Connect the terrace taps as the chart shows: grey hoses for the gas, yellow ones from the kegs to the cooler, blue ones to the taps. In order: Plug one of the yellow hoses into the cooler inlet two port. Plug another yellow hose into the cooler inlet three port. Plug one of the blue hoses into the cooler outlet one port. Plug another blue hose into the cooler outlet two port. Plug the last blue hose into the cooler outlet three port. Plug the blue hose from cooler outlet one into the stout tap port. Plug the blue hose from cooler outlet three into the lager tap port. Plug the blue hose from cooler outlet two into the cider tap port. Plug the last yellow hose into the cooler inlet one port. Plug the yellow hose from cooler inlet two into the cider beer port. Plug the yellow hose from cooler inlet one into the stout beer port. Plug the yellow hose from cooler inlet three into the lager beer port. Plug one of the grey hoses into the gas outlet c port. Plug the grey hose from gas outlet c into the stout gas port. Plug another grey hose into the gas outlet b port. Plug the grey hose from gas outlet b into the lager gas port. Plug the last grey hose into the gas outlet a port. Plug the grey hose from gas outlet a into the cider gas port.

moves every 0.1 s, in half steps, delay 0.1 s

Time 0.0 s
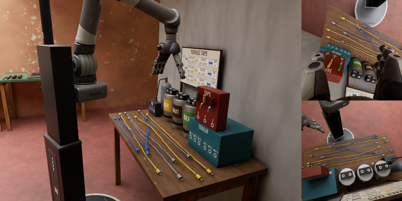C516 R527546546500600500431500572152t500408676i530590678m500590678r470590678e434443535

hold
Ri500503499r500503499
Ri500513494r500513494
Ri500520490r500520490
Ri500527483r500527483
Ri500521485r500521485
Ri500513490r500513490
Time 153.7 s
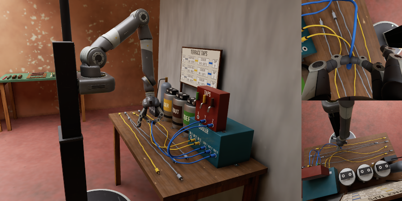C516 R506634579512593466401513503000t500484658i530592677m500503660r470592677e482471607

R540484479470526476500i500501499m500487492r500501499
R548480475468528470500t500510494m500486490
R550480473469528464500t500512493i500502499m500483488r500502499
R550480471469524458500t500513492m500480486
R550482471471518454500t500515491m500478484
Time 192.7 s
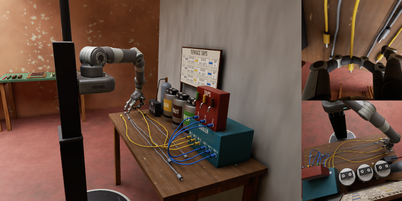C516 R468658724486599507422493438000t500486657i530595676m500507659r470595676e472532640

hold
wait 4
R500482500
R502460498500500498500
R512434490498498496500t500509496m500486492
R522416476494496492500t500508496m500488493
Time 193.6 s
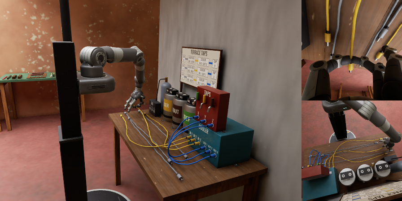C516 R468654724486599508422494438000t500486657i530595676m500507660r470595676e473528639

R545416457490494484500t500509495m500486491
R563426439486492478500t500511494m500483489
R573436429482490476500t500513493m500480487
R579440425482490474500t500514492m500478485
R579444423482490472500t500516490m500476482
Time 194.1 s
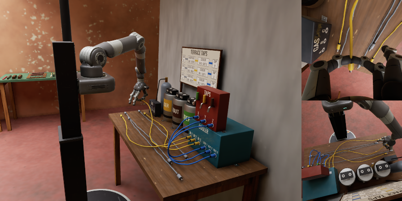C516 R482634711502600498425500434000t500487657i530595676m500507660r470595676e474504635

R579444421480488472500t500517489m500473480
R579444423480488472500
R581444423480490472500m500474481
R577448421480490472500m500474481
R579448423482490470500
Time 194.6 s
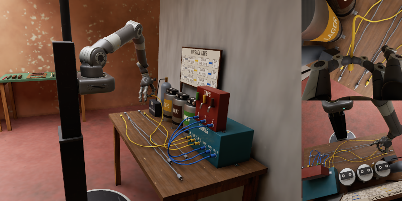C516 R504618690528595485434508425000t500488657i530595676m500506659r470595676e470486629

R579448423482490470500e480460486
R581448421480488470500
R583450419480488470500
R581450421482490472500
R579452421482490470500
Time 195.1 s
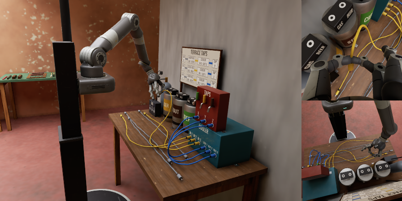C516 R527604668554581476445512417000t500488657i530595676m500506659r470595676e465474625

R581454421480490470500
R583456421480488470500
R583456419482488470500
R583458417482488470500e498498500
R583458419482488470500e504506504
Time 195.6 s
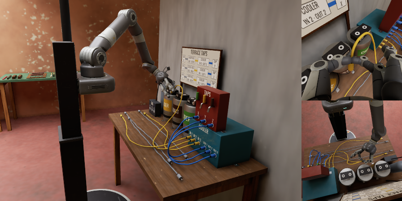C516 R550591646576559471458511410000t500488657i530595676m500506659r470595676e461469623

R583458419482490468500e506512508
R583458419482488468500
R583460419482488470500
R579466421482488472500
R569488435486490474500
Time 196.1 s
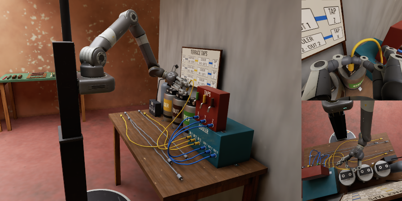C516 R573579624591531473470506405000t500488657i530595676m500506659r470595676e464472624

R553512451488492480500
R530526472492494488500e530552514
R510530490
R500522498t500515490i500499501m500476482r500499501
R500510500t500516490m500475482
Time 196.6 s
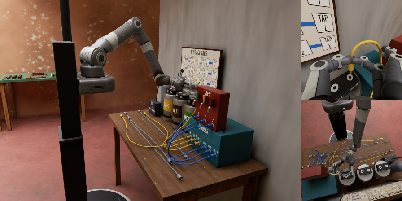C516 R585581612596516477476502403000t500488657i530595676m500506659r470595676e471483627

Rt500517489m500474480
hold
hold
Rm500474481
R500502500
R498508502500500496500
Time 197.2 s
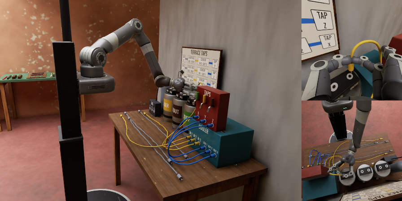C516 R585583613596516477477502403000t500489657i530594677m500506659r470594677e471485628

R494516504498500494500
R494520506498500494500
R496518504500500492500
R500518498t500515491m500476483
R506516496t500516489m500474480
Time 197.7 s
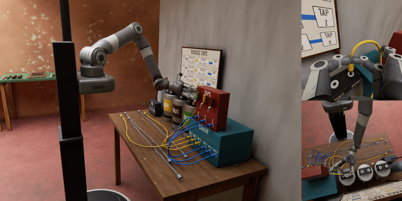C516 R584586614597511477477503403000t500489657i530594677m500506659r470594677e471491631

R510512498
R508514498
R502516498
R498514500t500515491m500476483
R498508502t500516489m500474480
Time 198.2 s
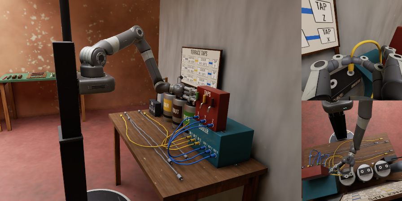C516 R585591613597510477477503403000t500488657i530594677m500506659r470594677e473496632

hold
hold
hold
R500512498
R500522498
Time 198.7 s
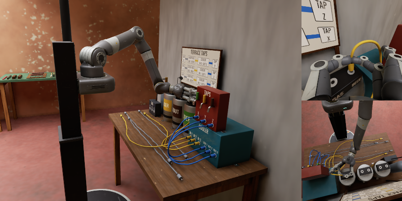C516 R585591613597510477477503403000t500488657i530594677m500506659r470594677e473496633

R500528500
R500528500
R496530500498500502500m500474481
R496530500
R494526500
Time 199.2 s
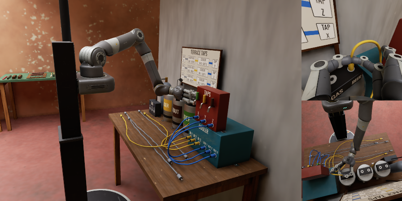C516 R585595613597509477476504403000t500488657i530594677m500506659r470594677e474500633

hold
R494526500
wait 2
R494518500e504506500
R496508500
R498500500t500517489
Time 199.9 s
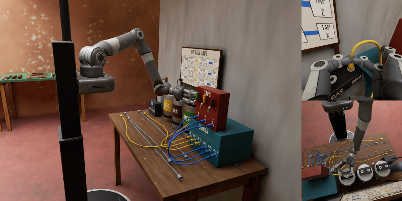C516 R585595613597510477476504403000t500488657i530594677m500506659r470594677e475500633

R500492500
R500492500
hold
hold
R498510500
R496522500
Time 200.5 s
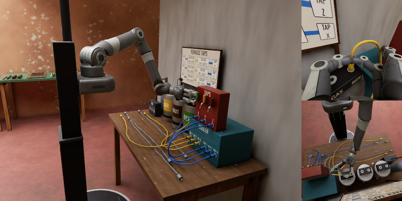C516 R585594613597510477476502403000t500489657i530594677m500506660r470594677e474498633

R494524500
R494524500
R494524500
hold
R498514500
